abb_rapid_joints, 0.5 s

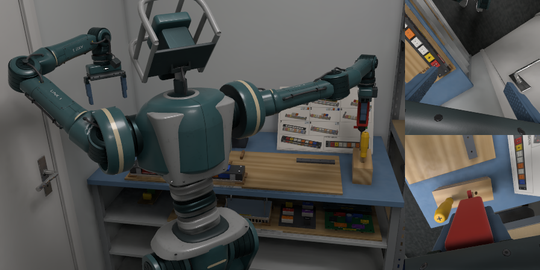R joints 70 112 -76 47 -81 91 -108, 76 -806 240, 0 -1 -100, 69 -72 1, 42. L joints 128 30 -97 96 -56 98 -114, 404 102 418, 0 0 -100, 0 100 0, 110. Torso joints 485. Base. Camera -1010 494 836, 82 -44 -38, -49 -87 -6
T_ROB_R: MoveAbsJ [69.6,111.7,-75.8,46.6,-81.4,91.0,-107.7], vmax, fine, tool0;
T_ROB_R: g_MoveTo 41.8;
T_ROB_L: MoveAbsJ [128.2,30.1,-97.4,96.1,-56.0,98.5,-113.6], vmax, fine, tool0;
T_ROB_L: g_MoveTo 110.0;
Set_torso [485.1];
Set_base [0.0,0.0,0.0];

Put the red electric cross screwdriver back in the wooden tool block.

T_ROB_R: MoveAbsJ [69.5,111.4,-75.7,46.1,-81.4,91.1,-107.9], vmax, fine, tool0;
T_ROB_R: g_MoveTo 31.8;
T_ROB_L: MoveAbsJ [128.1,29.9,-97.5,95.9,-56.0,98.5,-113.6], vmax, fine, tool0;
Set_base [1.0,-11.8,0.0];
